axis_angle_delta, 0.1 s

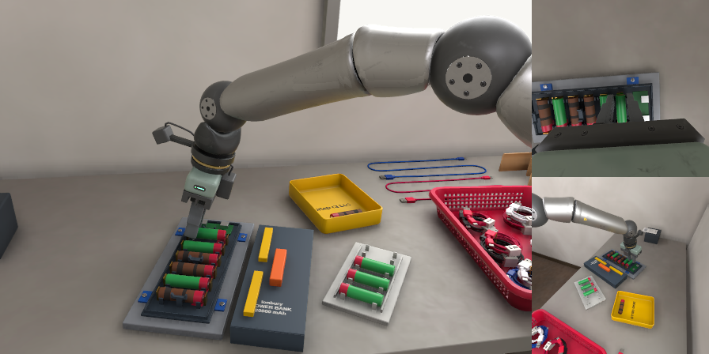R 594 -495 867, 24 -7 -97, -29 -96 0, 22. Camera 604 216 1301, -17 -89 -43, -98 17 3

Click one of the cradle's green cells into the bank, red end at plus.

position: -0.1 0.1 0.3; gripper: 3.1
